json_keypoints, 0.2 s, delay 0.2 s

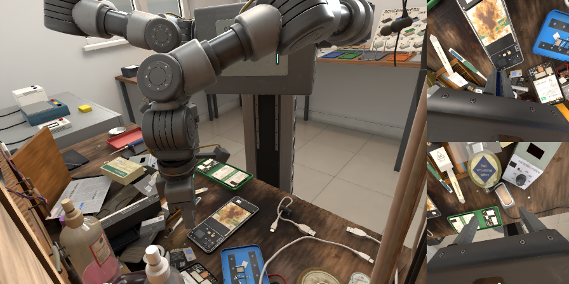R 371 -140 92, 0 0 -100, -41 -91 0, 88. L 589 -19 45, 0 0 -100, 89 45 0, 8. Base. Camera 912 215 425, -80 -39 -47, -38 92 -11
{"right": {"points": [370.5, -140.0, 212.1, 392.6, -90.4, 92.2, 348.5, -189.2, 92.0]}, "left": {"points": [588.8, -19.7, 165.4, 601.2, -12.9, 45.4, 575.9, -25.7, 45.4]}, "base": [0.0, 0.0, 0.000]}

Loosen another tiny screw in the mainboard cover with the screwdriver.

{"right": {"points": [370.6, -139.9, 211.9, 392.6, -90.4, 92.0, 348.5, -189.2, 91.9]}, "left": {"points": [588.2, -20.0, 165.2, 597.1, -23.8, 45.2, 579.1, -14.6, 45.3]}}
